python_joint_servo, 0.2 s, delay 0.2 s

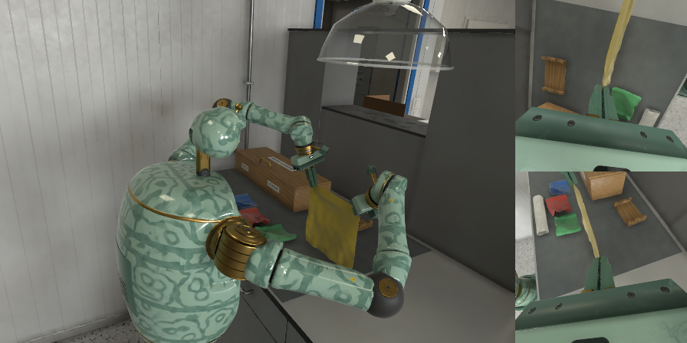R joints 81 45 -47 102 -110 93 -59, 533 -138 1156, 25 68 -69, 97 -18 17, 2. L joints 143 24 -123 92 -77 74 -56, 538 96 1161, 26 -16 -95, -97 -3 -26, 2. Torso joints 316. Base. Camera -259 -858 1644, 48 81 -34, 87 -49 5
right.servo_j([1.417, 0.790, -0.816, 1.772, -1.916, 1.625, -1.026])
right.gripper.move(0.002)
left.servo_j([2.489, 0.412, -2.149, 1.606, -1.348, 1.299, -0.969])
left.gripper.move(0.002)
torso.move(0.316)
base.move(0.000, 0.000, 0.000)

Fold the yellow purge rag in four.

right.servo_j([1.328, 0.853, -0.791, 1.897, -1.879, 1.598, -0.988])
right.gripper.move(0.003)
left.servo_j([2.473, 0.499, -2.133, 1.762, -1.342, 1.228, -0.872])
left.gripper.move(0.000)
